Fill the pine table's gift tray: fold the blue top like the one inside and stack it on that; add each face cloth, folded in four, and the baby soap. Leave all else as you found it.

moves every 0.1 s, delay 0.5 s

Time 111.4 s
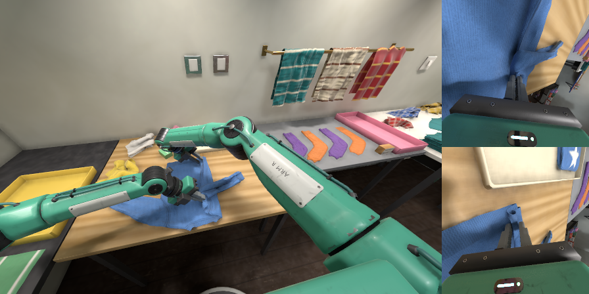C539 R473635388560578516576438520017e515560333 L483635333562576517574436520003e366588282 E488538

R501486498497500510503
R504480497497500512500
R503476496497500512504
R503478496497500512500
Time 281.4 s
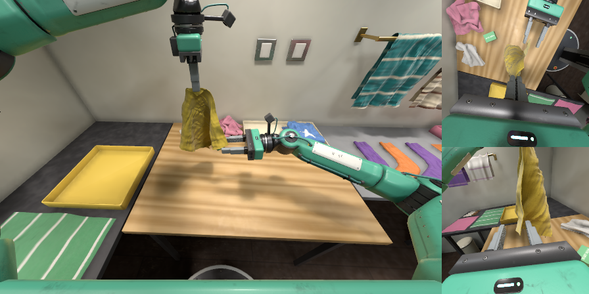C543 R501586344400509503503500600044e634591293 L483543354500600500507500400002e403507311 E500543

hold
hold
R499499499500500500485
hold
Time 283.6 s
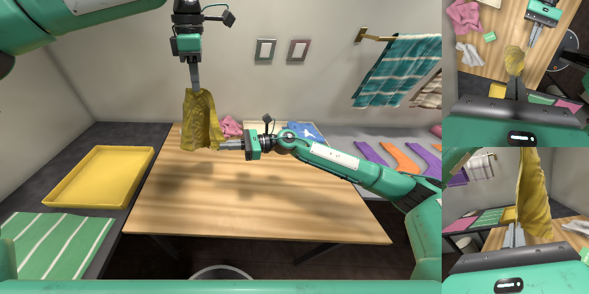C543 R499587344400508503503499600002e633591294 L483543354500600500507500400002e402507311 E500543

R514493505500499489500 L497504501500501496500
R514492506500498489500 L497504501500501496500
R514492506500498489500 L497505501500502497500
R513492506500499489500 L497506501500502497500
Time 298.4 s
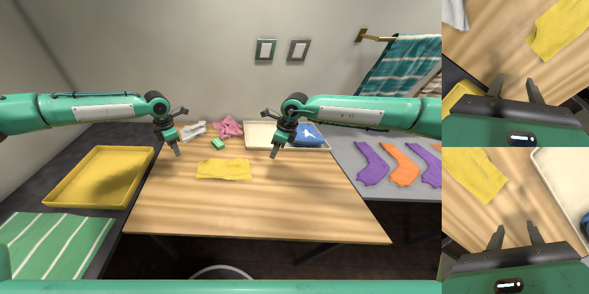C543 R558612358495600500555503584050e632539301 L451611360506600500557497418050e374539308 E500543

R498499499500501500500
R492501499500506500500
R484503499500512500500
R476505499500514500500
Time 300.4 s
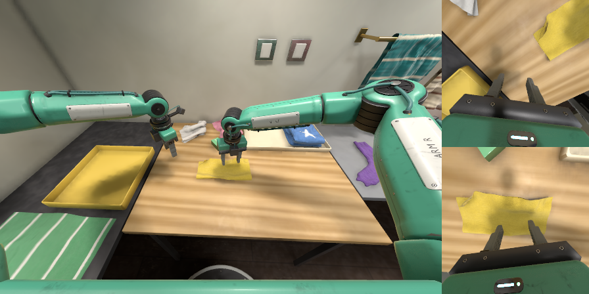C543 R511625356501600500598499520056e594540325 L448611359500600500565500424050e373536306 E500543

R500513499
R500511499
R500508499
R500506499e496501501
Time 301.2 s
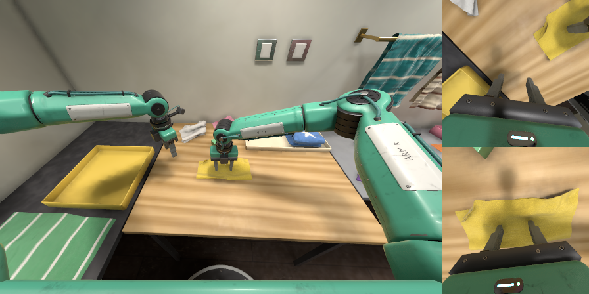C543 R503636356500600499600500501056e586547328 L448611359500600500565500424050e373536306 E500543

R501503499500500500490
hold
R501503499500500500492
hold
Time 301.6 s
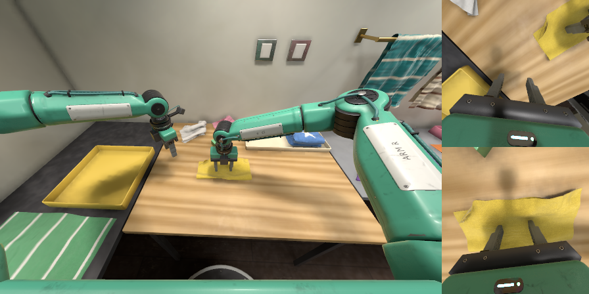C543 R503638357500600500600500501056e586547329 L448611359500600500565500424050e373537307 E500543

hold
hold
R502503499500500500492
hold
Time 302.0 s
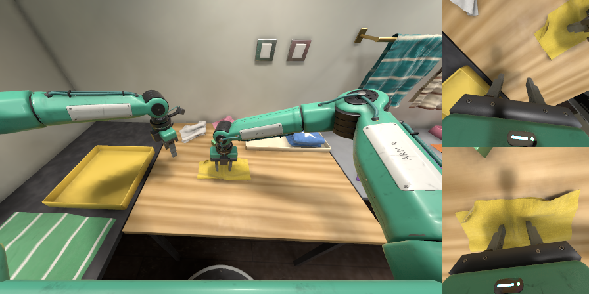C543 R503638357500600500600500501046e585547329 L448611359500600500565500424050e373537307 E500543

R501503499500500500491
hold
R502503499500500500492
hold
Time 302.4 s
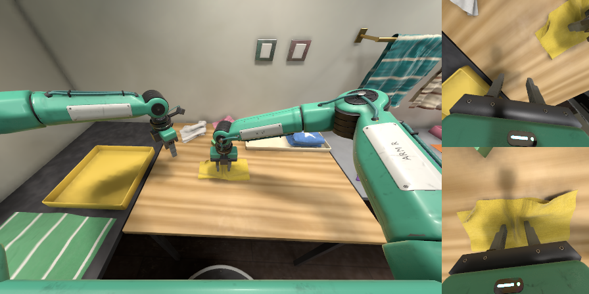C543 R503638357500600500600500501031e585547329 L448611359500600500565500424050e373537307 E500543

R502503499500500500492
hold
hold
hold
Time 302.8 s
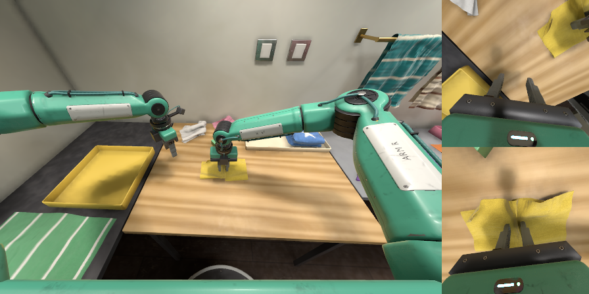C543 R503638357500600500600500501016e585547329 L448611359500600500565500424050e373536307 E500543

R501503498500500499495
hold
R501503499
hold
hold
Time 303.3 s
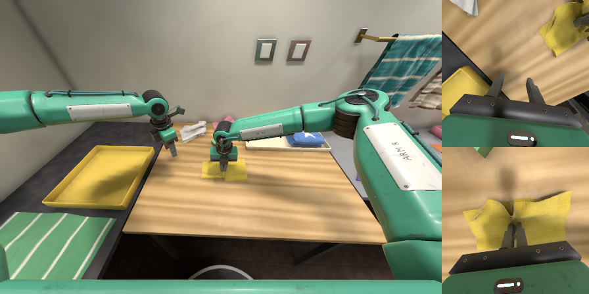C543 R503638357500600500600500501006e586547328 L448611359500600500565500424050e373536307 E500543

hold
R501500499
R501496499
R501491499
R501486498
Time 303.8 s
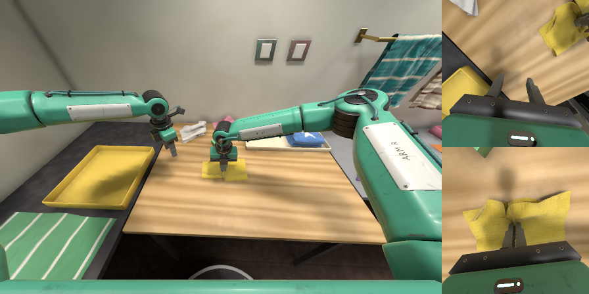C543 R503638357500600500600500501004e585547329 L448611359500600500565500424050e373536307 E500543

R501483498
R501482499
R500481500
R500481500
R501482499
R501483498
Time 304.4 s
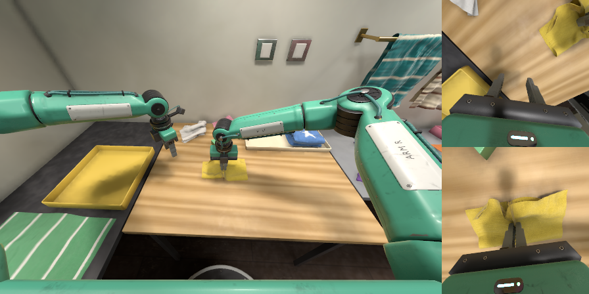C543 R503635356500600500600500501004e586545328 L448611359500600500565500424050e373536306 E500543

R501483499
R500485499
R500489499
R501493499
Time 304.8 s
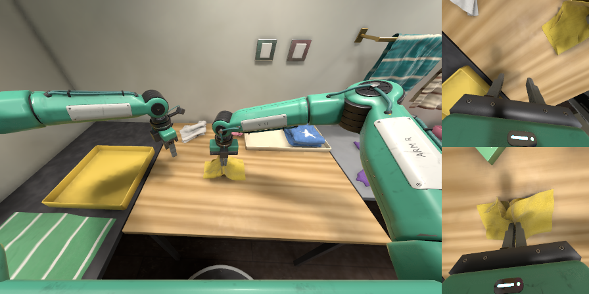C543 R503627356500600500600499501004e587541327 L448611359500600500565500424050e373536306 E500543

R501496500
R501498499
hold
R501499499
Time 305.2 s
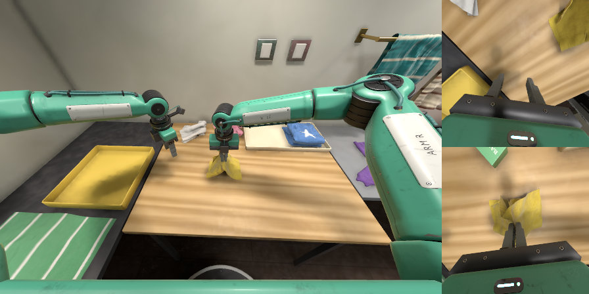C543 R503620356500600500600500501004e588538326 L448611359500600500565500424050e373536306 E500543

hold
hold
hold
hold
hold
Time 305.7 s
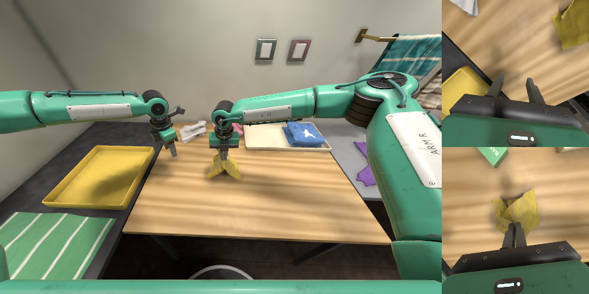C543 R503618356500600500600500501004e588537326 L448611359500600500565500424050e373536306 E500543

R501495499
R501490499
R501486499
R501483499
R501481499
R501480499
R500482499e500490497
R500483499499499501500
R502485500500494500500
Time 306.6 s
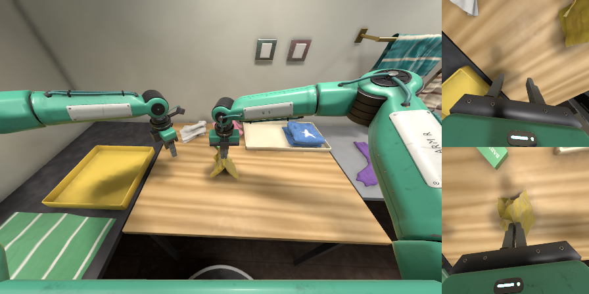C543 R504615356501600500600499501004e589535325 L448611359500600500565500424050e373536306 E500543

R504486500500488500500
R505487501500486500500
R507487502500486500500
R507488502500486500500
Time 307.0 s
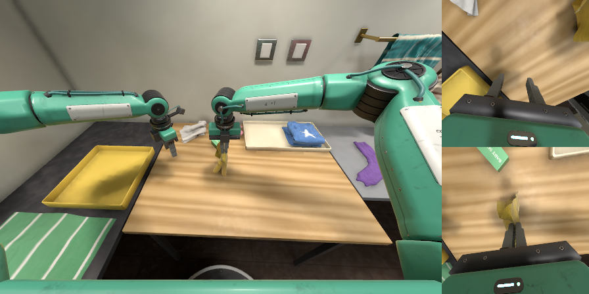C543 R504607356500600500600500501004e589531324 L448611359500600500565500424050e373536306 E500543

R507489502500485500500
R507491502500485500500
R505494501500487500500
R503497500500492500500
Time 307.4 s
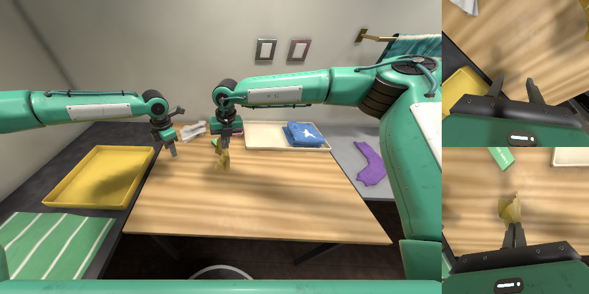C543 R505601357500600500599500516004e590529323 L448611359500600500565500424050e373536306 E500543

hold
hold
R500499499
hold
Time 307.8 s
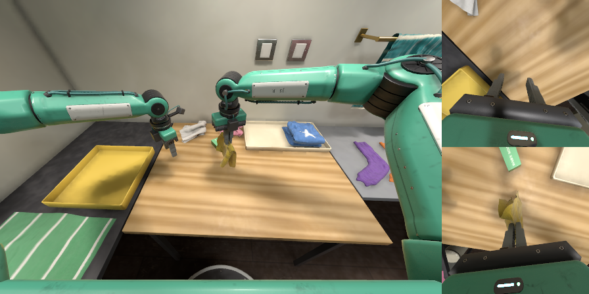C543 R507597358500600499594500534004e593529322 L448611359500600500565500424050e373536306 E500543

hold
hold
hold
hold
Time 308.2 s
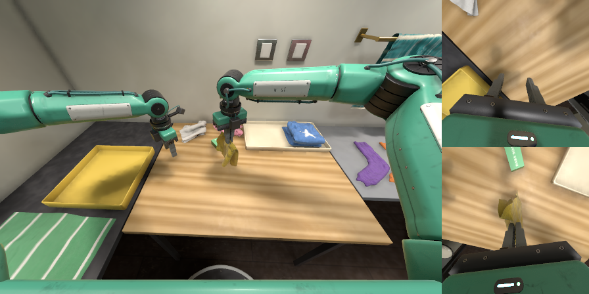C543 R508596358500600499590500543004e594529322 L448611359500600500565500424050e373536306 E500543

hold
R501499499
hold
hold
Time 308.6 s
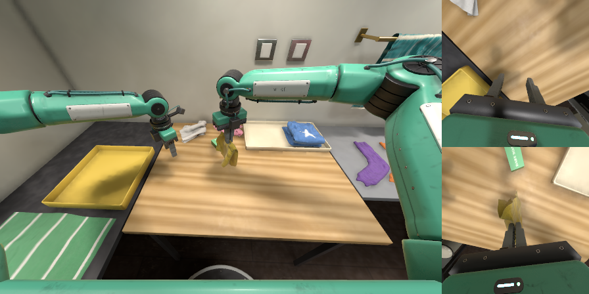C543 R508596358500600499590500543004e593529322 L448611359500600500565500424050e373536306 E500543

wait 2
R506499502501507501500
R512499506502514501500
R517498510502517501500
R520497512501517501500
R523497513501517501500
R526498515501517500500e513498494
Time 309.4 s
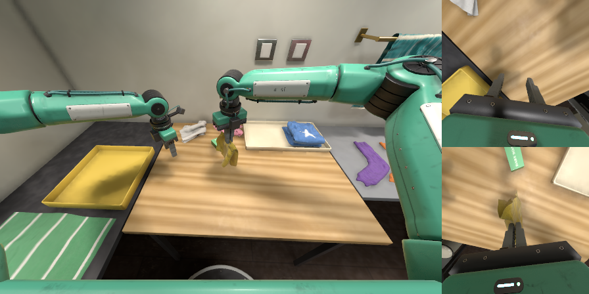C543 R508596358500600499590500543004e593529322 L448611359500600500565500424050e373536306 E500543

R529498517502517500500e514498493
R530498518502517501500e514501494
R532498519501518501500
R532497520501517500500
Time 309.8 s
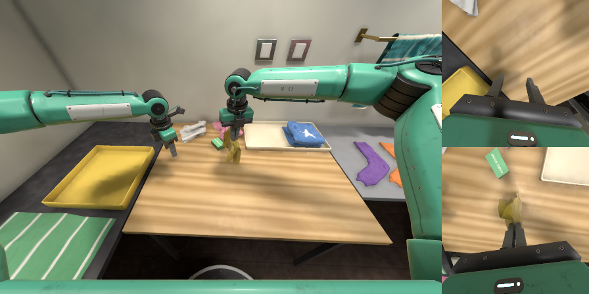C543 R513595362499600502597500524004e598529320 L448611359500600500565500424050e373536306 E500543

R531497521502517500500
R530498521502517500500
R530498521502517501500
R528498522502517501500
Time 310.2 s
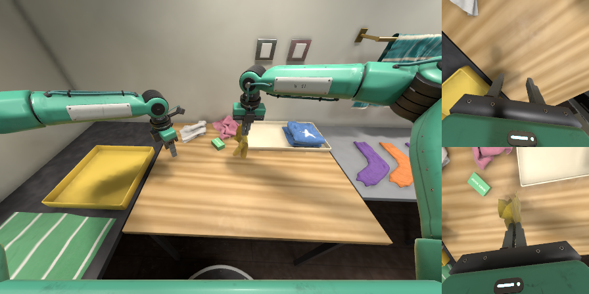C543 R527595370499600504600501495004e605528317 L448611359500600500565500424050e373536306 E500543

R526498521502518500500
R523499521501518500500
R521500521502517501500
R520501522502516502500
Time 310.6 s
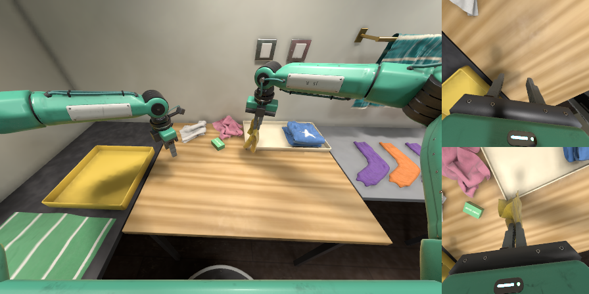C543 R540594380500600506595502469004e610529314 L448611359500600500565500424050e373536306 E500543

R520502524502516502500
R520502526503517502500
R519503527503517502500e490506507
R519504528502516502500e487508508
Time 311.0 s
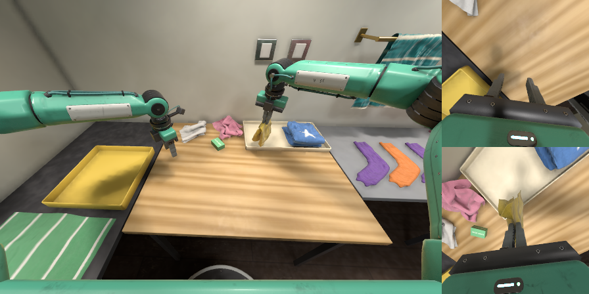C543 R552594390500600508584504445004e612530314 L448611359500600500565500424050e373536306 E500543

R519505529502516502500e483509511
R518506529503517502500e483513512
R517506528503517502500e481514512
R516506526503517502500
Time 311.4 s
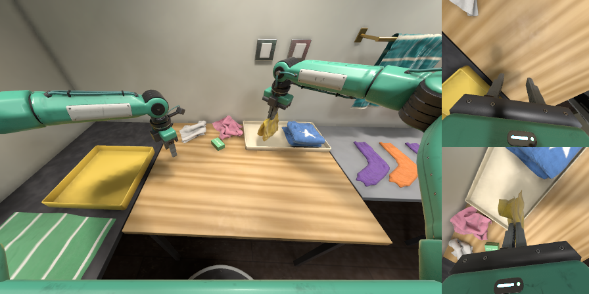C543 R561595401500599511567508427004e611533315 L448611359500600500565500424050e373536306 E500543

R515505525503516502500
R514504523503516502500
R512504520502517502500
R509503517502517502500
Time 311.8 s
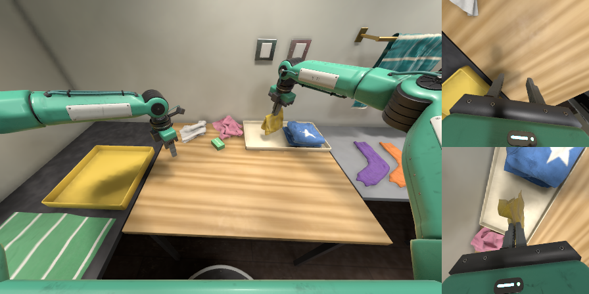C543 R569597413499599514547512412004e605536319 L448611359500600500565500424050e373536306 E500543

R507503512503516502500
R506501508503515502500
R504500503502510501500
hold
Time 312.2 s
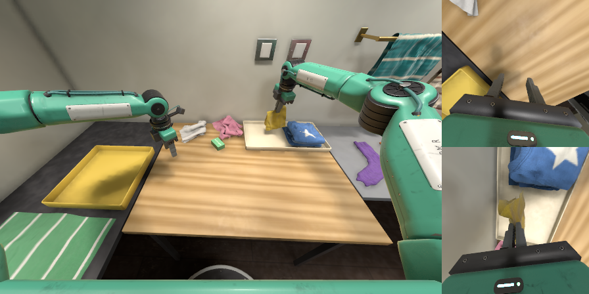C543 R576600425500599517523517404004e597541324 L448611359500600500565500424050e373536306 E500543

hold
hold
R500499498500500501500
hold
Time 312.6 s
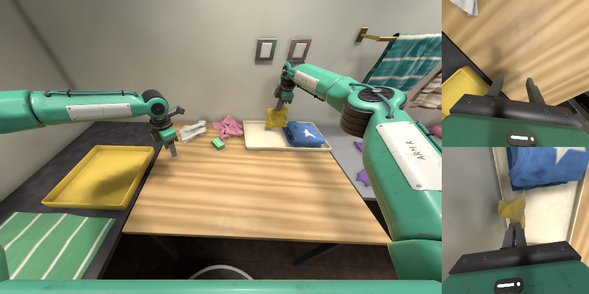C543 R579602431501598520499520402004e590545327 L448611359500600500565500424050e373536306 E500543

hold
hold
hold
hold
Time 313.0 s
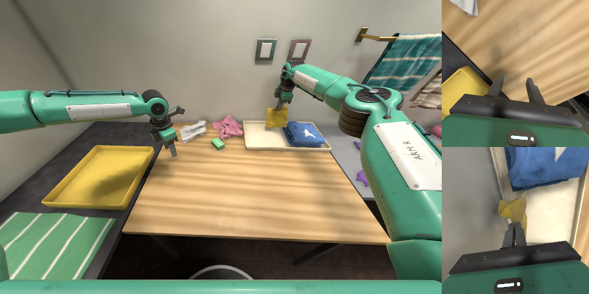C543 R580602432502598521496521402004e589546327 L448611359500600500565500424050e373536306 E500543

hold
hold
hold
R499503496
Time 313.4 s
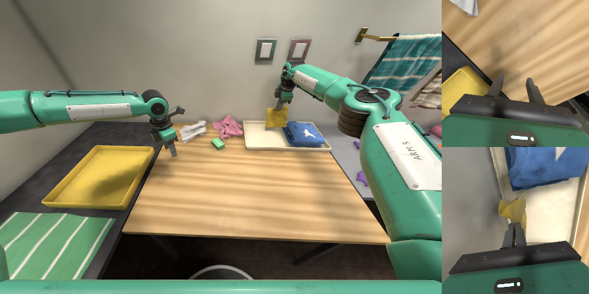C543 R579602432501598521495521402004e589546327 L448611359500600500565500424050e373536306 E500543

R497508494
R496513493
R495515492
R495515491
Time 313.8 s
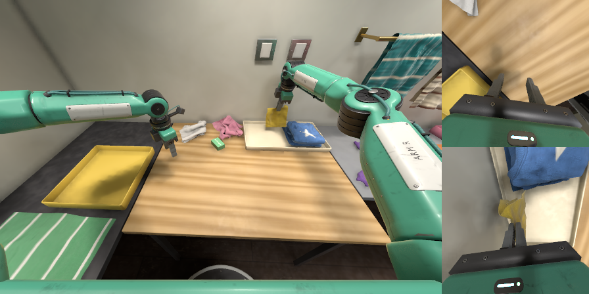C543 R579602432501598521495521402004e589546327 L448611359500600500565500424050e373536306 E500543

R496513490
R498510490
R499507489501500500500
R499506487502500500500
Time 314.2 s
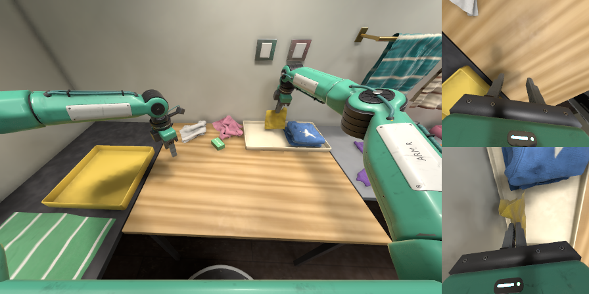C543 R578606431501598521495521402004e592546326 L448611359500600500565500424050e373536306 E500543

R500505486503500500500
R500505485
R500505485502500500500
R499506485503500500500
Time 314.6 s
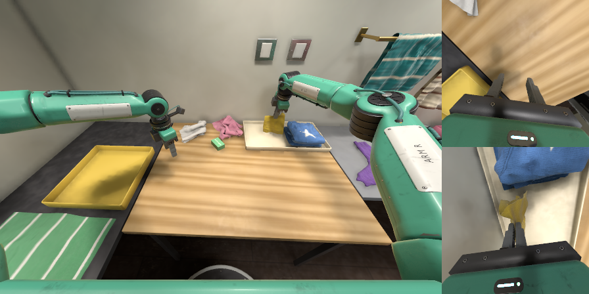C543 R577612427501598521496521402004e597547325 L448611359500600500565500424050e373536306 E500543

R499506486503500500500
R500507486503500500500
R499507486504500500500
R499508485506500501500e513496492
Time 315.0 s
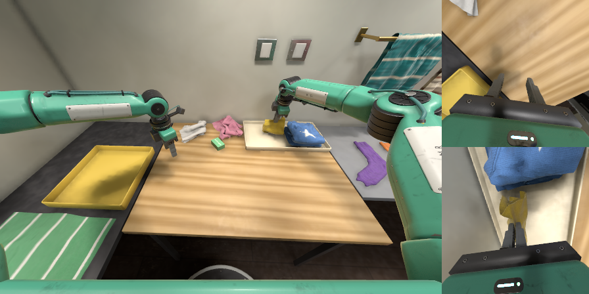C543 R576615422501597524496524403004e605545321 L448611359500600500565500424050e373536306 E500543

R500508485506500501500e512495492
R500508486506500500500e511499493
R499509487505501500500
R499509487505500500500
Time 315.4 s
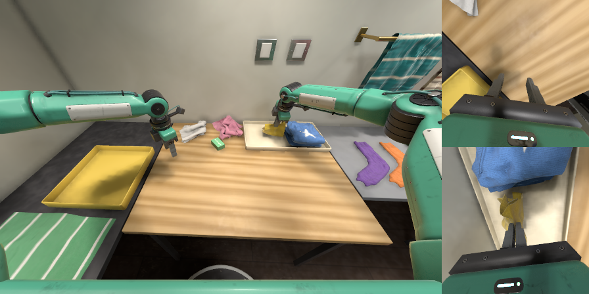C543 R576618416502596529496529404004e612543317 L448611359500600500565500424050e373536306 E500543

R500509487506500500500
R500509487507500500500e511507493
R499509487507500500500e513516493
R499510487507500500500e514519492
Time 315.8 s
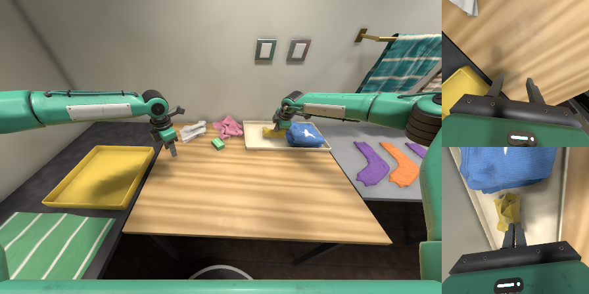C543 R576622411501593537496537407004e619541312 L448611359500600500565500424050e373536306 E500543

R500510488507500500500e513519492
R499509489507500500500e511519493
R499509489507500499500e510519493
R500507491507500499500e508517494
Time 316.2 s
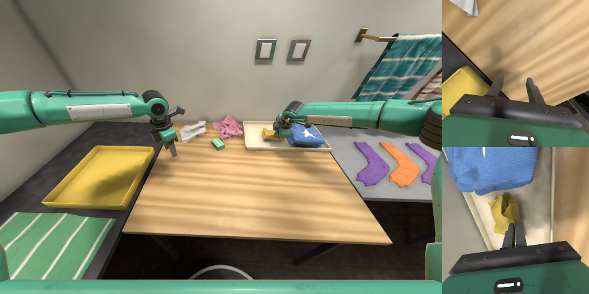C543 R576627405502589545496545411004e624542308 L448611359500600500565500424050e373536306 E500543

R500505494507500500500e506513495
Re503509498
R500500498 Le502500502
Re498502502
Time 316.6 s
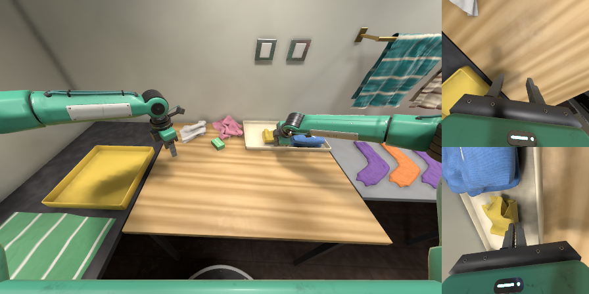C543 R575631401502584554496554416004e630550304 L448611359500600500565500424050e373536306 E500543

hold
hold
hold
hold
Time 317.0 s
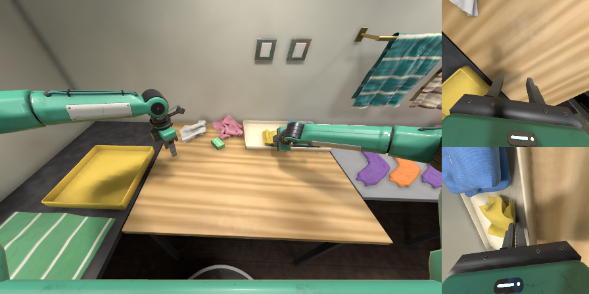C543 R575634398502579561497561421004e634556301 L448611359500600500565500424050e373537306 E500543

R499499499
hold
hold
hold
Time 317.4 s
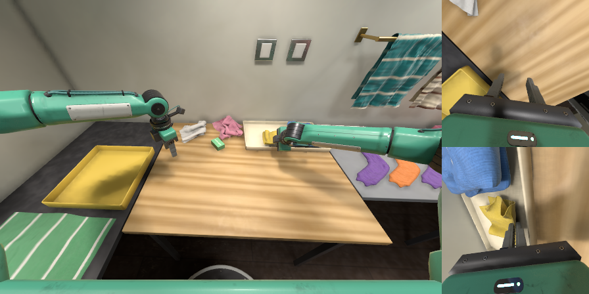C543 R575634398503579561496561421004e634556301 L448611359500600500565500424050e373536306 E500543

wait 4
R499499499501500500510
R499499499501500500505
hold
R500499499500500500507
hold
hold
R500498498
hold
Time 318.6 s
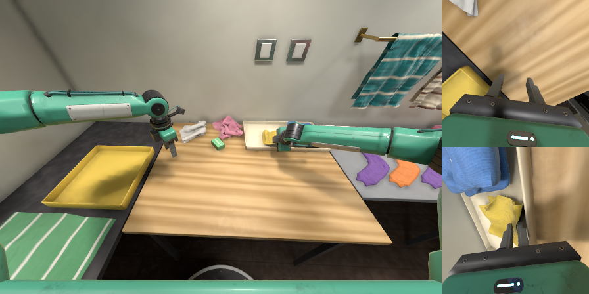C543 R575634398502579561496561421007e634556301 L448611359500600500565500424050e373536306 E500543

R500496496e501504499
R500494494e503507497 Le500503501
R500493493e503505497
R499491493e502502498
R499490493e503500497
